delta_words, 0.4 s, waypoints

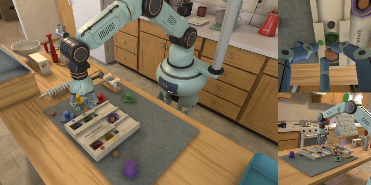R -208 520 581, -1 100 4, 21 4 -98, 25, tips 0 -21 147, 18 10 147, -18 10 147. Base. Camera 626, 2 61 79, 100 -3 0

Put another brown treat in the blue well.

R left 35 down 24 near 39 ccw 17 close 2t500501500i499500500m502500499 B500500500
